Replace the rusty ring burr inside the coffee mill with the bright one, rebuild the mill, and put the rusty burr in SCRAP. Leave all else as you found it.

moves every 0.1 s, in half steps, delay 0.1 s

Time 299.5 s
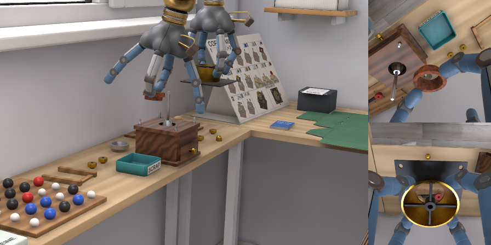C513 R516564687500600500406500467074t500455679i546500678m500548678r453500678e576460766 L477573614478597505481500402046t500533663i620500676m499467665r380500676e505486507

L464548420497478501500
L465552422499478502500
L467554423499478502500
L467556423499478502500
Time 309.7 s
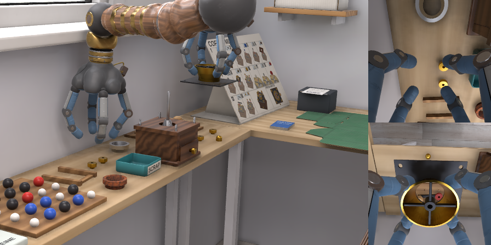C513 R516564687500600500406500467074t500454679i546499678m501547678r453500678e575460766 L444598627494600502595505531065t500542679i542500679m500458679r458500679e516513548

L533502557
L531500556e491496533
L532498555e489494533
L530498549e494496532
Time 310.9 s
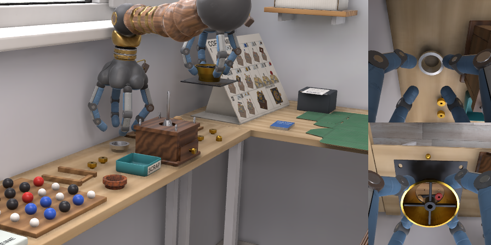C513 R516564687500600500406500467074t500454679i546499678m501547678r453500678e575460766 L455598648494600503595505531065t500542679i542500679m500458679r458500679e515513559

L502538501
L502538501502500501500
L501530498
L502528496
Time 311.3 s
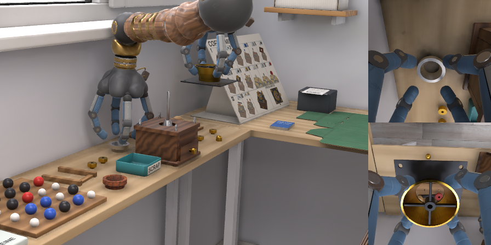C513 R516564687500600500406500467074t500454679i546499678m501547678r453500678e575460766 L455606648493600504595505531065t500542679i542500679m500458679r459500679e517514561

L503524499
L503514499
hold
hold
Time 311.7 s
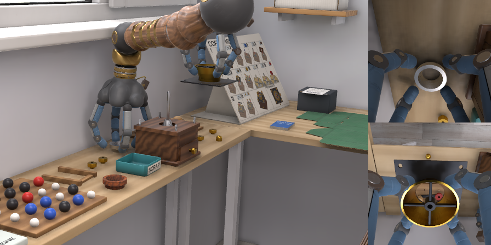C513 R516564687500600500406500467074t500454679i546499678m501547678r453500678e575460766 L455610649493600504595505530065t500542679i542500679m500458679r459500679e517514562

hold
Lt500498500i497500500m500503500r502500500
Lt500495500i495500500m500505500r504500500
Lr504500500
Lt500495500i495500500m500505500r505500500
Lt500495500i495500500m500505500r505500500
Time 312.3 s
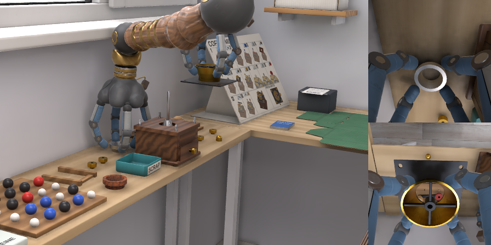C513 R516564687500600500406500467074t500454679i546499678m501547678r453500678e575460766 L455610649493600504595505530056t500538679i537500679m500462679r462500679e517514562

Lt500495500i495500500m500505500r505500500
Rm499484495 Lt500495500i495500500m500505500r505500500
Lt500499499i498500499m500502499r502500499
Lt500495498i493500497m500507497r507500497
Lt500492496i487500494m500513494r513500494
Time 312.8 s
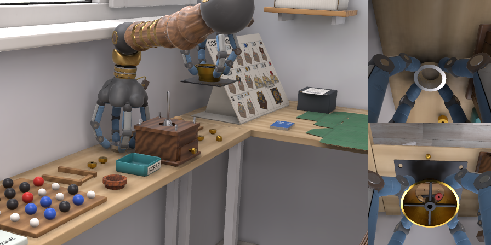C513 R516564687500600500406500467074t500454679i546500678m500548678r453500678e575460766 L455610649493600504595505530048t500534679i533500679m500466679r466500679e517514562

Lt500489495i485500493m500515493r515500493
hold
hold
L502474496e489492495
L503450497e489492486
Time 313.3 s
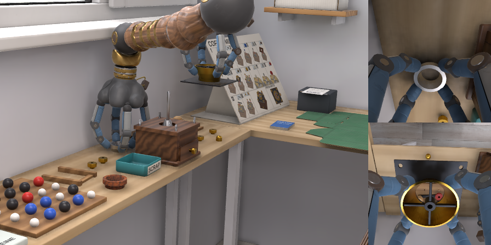C513 R516564687500600500406500467074t500454679i546500678m500548678r453500678e575460766 L455610649493600504595505530047t500533678i533500678m500467678r466500678e517514561

L503440497e491494487
L507442494e492494488
L516442490e499498482
L527440484e506504478
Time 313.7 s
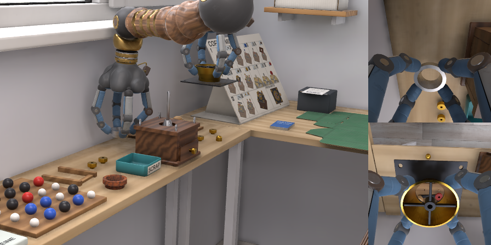C513 R516564687500600500406500467074t500454679i546500678m500548678r453500678e576460766 L457596648493600504595506531047t500533678i533500678m500467678r466500678e517514556

L534442483e509506476
L537444482500502500500
L534442483500512500500
L534442485498524499500
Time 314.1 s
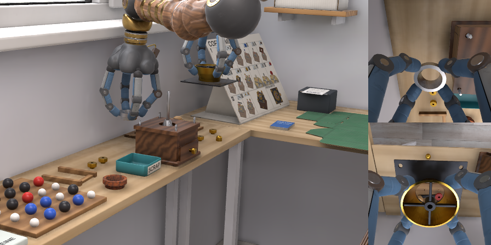C513 R516564687500600500406500467074t500454679i546500678m500548678r453500678e576460766 L464583644492600505596506527047t500533678i533500678m500467678r466500678e521516549

L535442487498532499500e486488478
L535442487498536499500e480484476
L535442486499538497500e482484476
L540446485499540497500e484484477
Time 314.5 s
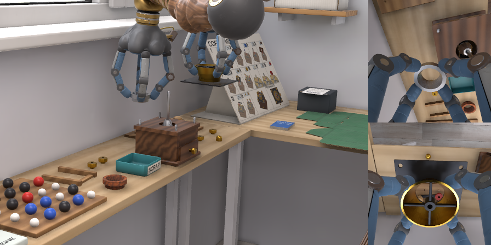C513 R516564687500600500406500467074t500454679i546500678m500548678r453500678e575460766 L471571642493600506600507504047t500533678i533500678m500467678r466500678e519514543

L549458481498546499500e489486471
L557472478499552497500e494488466
L558486479499550497500e495490467
L553494481500542500500e496490471
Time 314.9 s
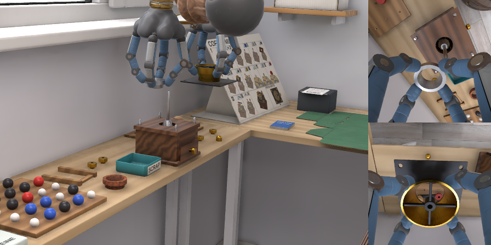C513 R516564687500600500406500467074t500454679i546500678m500548678r453500678e576460766 L483563638496600508593506465047t500533678i533500678m500467678r466500678e519512535

L532496488499526497500e496494485
L511498496499508497500e495496502
hold
hold
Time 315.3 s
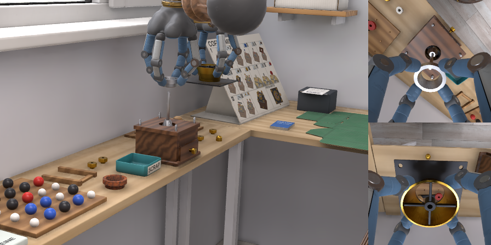C513 R516564687500600500406500467074t500454679i546500678m500548678r453500678e575460766 L487563636498600508589506454047t500533678i533500678m500467678r466500678e519512533

L501526498
L501554498498500499500
L503566499
L503564499
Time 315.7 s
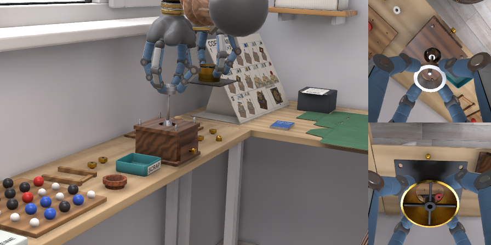C513 R516564687500600500406500467074t500454679i546500678m500548678r453500678e575460766 L487573637499600507589504454047t500533678i533500678m500467678r466500678e522514533

L501562498e511508501
L501558498e508506502
L503544499
L503528499i486501494r514501494
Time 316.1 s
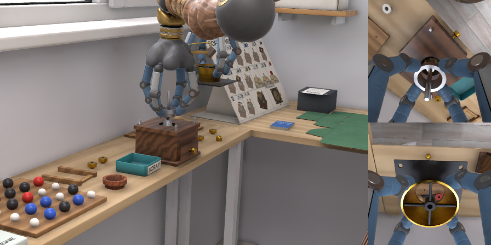C513 R516564687500600500406500467074t500454679i546500678m500548678r453500678e575460766 L487585637499600507589504454047t500533678i533500678m500467678r466500678e524516534

L502520496
L502516496
L503508499
hold
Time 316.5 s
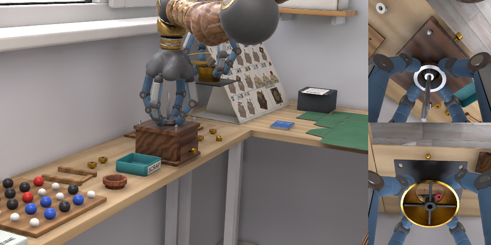C513 R516564687500600500406500467074t500454679i546500678m500548678r453500678e575460766 L487589637498600507589505455047t500533678i533500678m500467678r466500678e525516534

hold
L501508498t500493497i489501496m499511496r511501496
Lt500498499i496500499m500504499r504500499
Lt500501500i501500500m500499500r499500500
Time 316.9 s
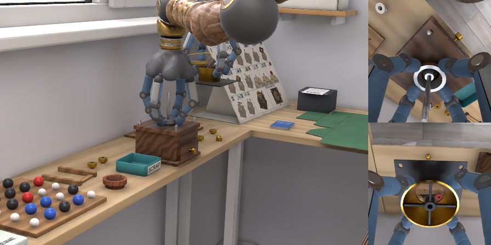C513 R516564687500600500406500467074t500454679i546500678m500548678r453500678e575460766 L487589637499600506589504455048t500533678i533500679m500466679r466500678e525516534

Lt500501500m500499500
Lt500502500i501500499m500498499r497500500
Lt500503500i502500499m500498499
Lt500508501i506500499m500494499r492500501
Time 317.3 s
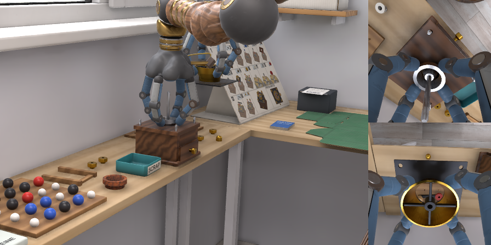C513 R516564687500600500406500467074t500454679i546500678m500548678r453500678e575460766 L487589637499600506589504455051t500534677i536499679m500464678r466500677e525516535

Lt500510502i508501500m500494500r490500502
Lt500512503i506501501r488500503
Lt500512504i503501501r488500504
Lt500512504r488500504
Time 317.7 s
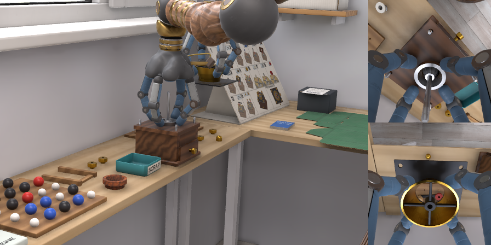C513 R516564687500600500406500467074t500454679i546500678m500548678r453500678e575460766 L487589637498600507589504455061t500539677i543500679m500458678r461500677e525516534

Lt500511504r488500504
Ri486499496m501484495r512501497 Lt500511504
Lt500506503r493500503
Lt500499500i494500498m500505499r502500500
L503506497t500494498i488500496m500510497r510500497
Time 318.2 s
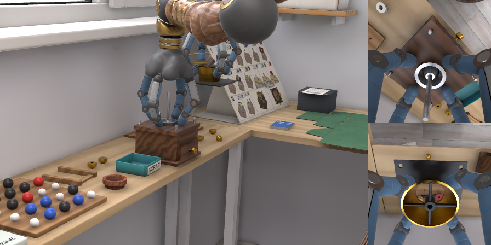C513 R516564687500600500406500467074t500454679i546499678m501548678r453500678e575460766 L487589637499600506589504455063t500541678i542500679m500458678r458500678e525516535

L503494497t500492497i486500495m500513496r513500496
L503480499t500495499i493500498m500507498r509500498
L503466499t500505502i509500503m500492503r492500503
R501492494 L502460496t500504503i506500504m500495504r494500504
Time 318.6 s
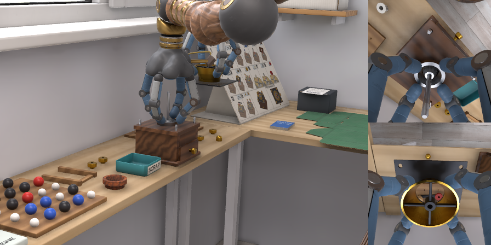C513 R516564687500600500406500467074t500454679i546499678m501548678r453500678e575460766 L487586637498600507589505454047t500535676i531500675m500469675r469500675e525516534

R489482475 L498444495500504500500t500497502i498500503m500502503r501500503e476482495
R475472453 L491426491500510500500t500490501i490500501m500510501r510500501e463472494
R463474432 L473424481500518500500t500488500i488500500m500512500r512500500e455464488
R456484420 L455434468498526499500t500493500i494500500m500506500r506500500
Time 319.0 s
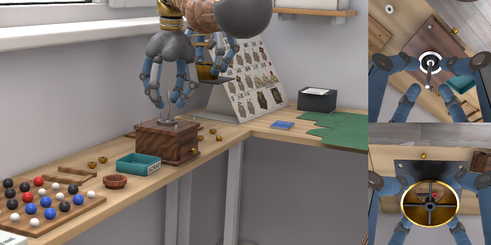C513 R512560680500600500406500467074t500454679i546499678m501548678r453500678e567460761 L485573636498600507586505450044t500532679i531500679m500469679r468500679e518511531

R454490415e425516439 L438464458498530499500t500495500i495500500m500505500r506500500
R453492416e426512435 L428498451498534499500t500498499i496500498m500504498r504500498
R455494417e432514433 L426526450497532501500t500495497i491500496m500509496r509500496
R456496418e437514431 L431540453499530502500t500498499i498500499m500503499r503500499
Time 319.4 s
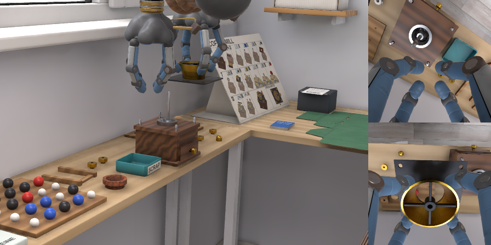C513 R501559662500600500406500467074t500454679i546499678m501548678r453500678e551464746 L470568626500600506572504430031t500526678i524500678m500476678r476500678e510502525

R456496420e442512431 L437550455500528500500t500496499i494500498m500506498r506500498
R458498423e445510428 L440554459499526502500t500494498i491500496m500509496r509500496
R466498436e456508438 L443560461499526502500t500492496i489500494m500511494r511500494
R473498450e467504452 L444562463499526502500t500503502i506500503m500494503r494500503
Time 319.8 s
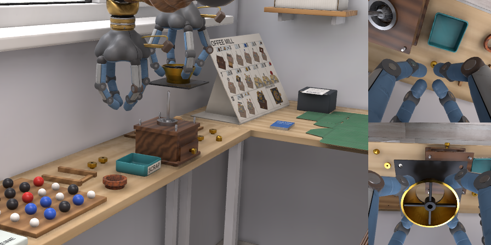C513 R491560644501600500406501467074t500454679i547499678m501548678r453500678e539466731 L456580616501600505555503416016t500520676i516500675m500484675r484500675e507497523

R488498474 L449566468499524502500
L454566470499524502500
R503494503t501510497i486500496m499484494 L465558475499522502500
R503494503 L478544485499518502500
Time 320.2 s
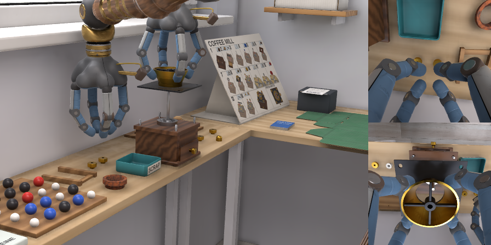C513 R488560639500600500406500467074t500454679i547499678m501548678r453500678e537466728 L444595608503600504538503407027t500524679i523500678m500477679r477500679e504497526

L492524494499512502500
L499506497
hold
hold
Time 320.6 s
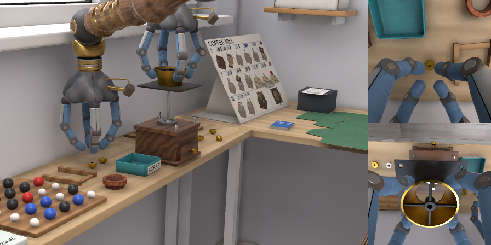C513 R488560639500600500406500467074t500454679i546500678m500548678r453500678e537466728 L442600607502600503531502405028t500524679i524500679m500476679r476500679e504497528

hold
hold
R503496503 L503498503
L505496504
R503494503
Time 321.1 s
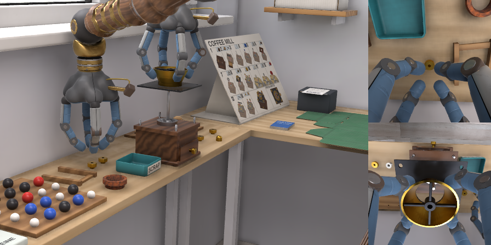C513 R488560639500600500406500467074t500454679i546500678m500548678r453500678e537466728 L442600607502600503531503405028t500524679i524500679m500476679r476500679e504497528

hold
hold
R504496502
R503508497
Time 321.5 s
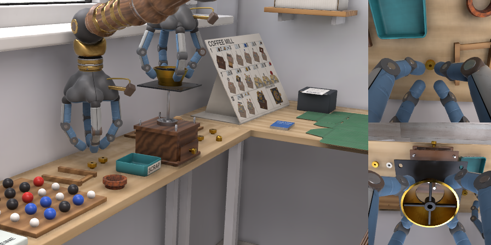C513 R488560639500600500406500467074t500454679i546500678m500548678r453500678e537466728 L442600607502600503531503405028t500524679i524500679m500476679r476500679e504497528

R500530491
R499542488
R502540492
R502534496e498514486
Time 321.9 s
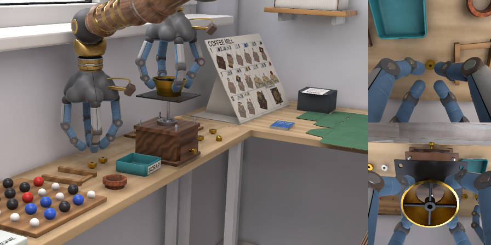C513 R488570637500600500406500467074t500454679i546500678m500548678r453500678e538471725 L442600607502600503531503405028t500524679i524500679m500476679r476500679e504497528

R502530501e499510488
R503526503
R504526502
R504528502
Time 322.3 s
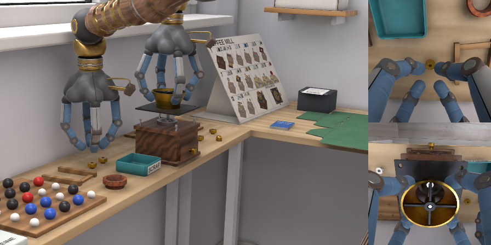C513 R487576637500600500406500467074t500454679i546500678m500548678r453500678e538474723 L442600607502600503531503405028t500524679i524500679m500476679r476500679e504497528

R504528500
R504528500
R502526501
R502518501e496506489
